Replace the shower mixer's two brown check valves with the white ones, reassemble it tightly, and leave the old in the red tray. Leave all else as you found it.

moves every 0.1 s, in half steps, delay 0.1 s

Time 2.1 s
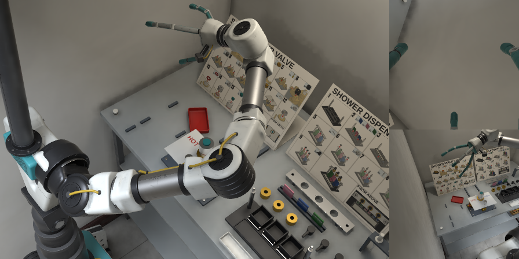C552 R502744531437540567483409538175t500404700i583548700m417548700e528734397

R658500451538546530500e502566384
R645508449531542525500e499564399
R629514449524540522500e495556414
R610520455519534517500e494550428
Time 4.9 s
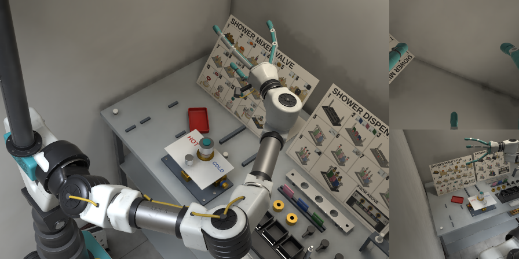C552 R543743524468504595510401507175t500404700i583548700m417548700e526748373

R522506559508528476500e505492519
R525522565503532473500e506492521
R525542565495534470500e504486526
R525568563486536468500e505486530
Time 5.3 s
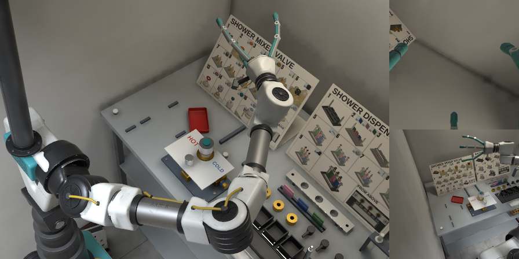C552 R549745535485504599496400503175t500404700i583548700m417548700e527746378

R520594555474534464500e505486532
R508622547461530462500
R495644531449524460500e506488535
R484656513440518458500e504484534
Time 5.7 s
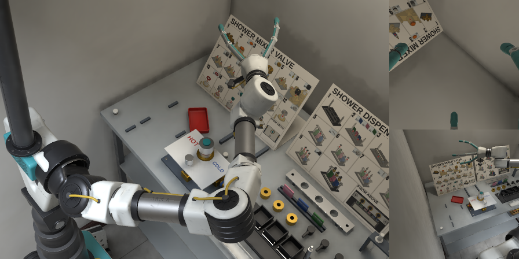C552 R554763543504521598479405522175t500404700i583548700m417548700e528743383

R470652489430508459500e501482530
R460630466427502462500e496474525
R450596446426496468500e495476517
R439566429428488472500e492474512
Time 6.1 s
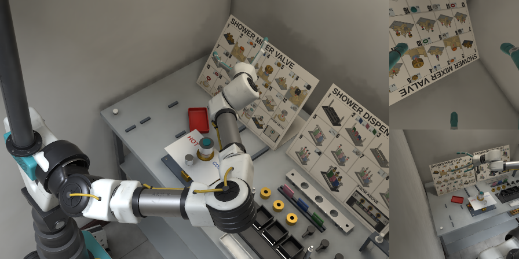C552 R550786539515553584462425554175t500404700i583548700m417548700e529741387

R427548415427480476500e493478507
R414536403428472480500e493480505
R403528393428464484500e493482505
R397520384429456486500e492482503
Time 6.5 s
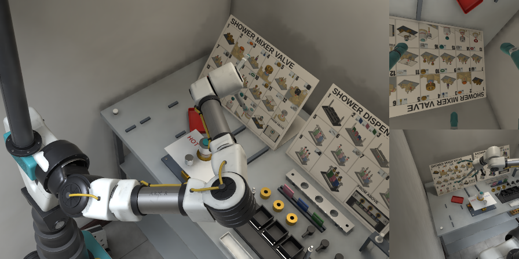C552 R540794526514576564449451570175t500404700i583548700m417548700e528738388

R396514378431450489500e492482503
R399506375436448493500e494486503
R406500378440448496500e496490501
R415494383445448497500
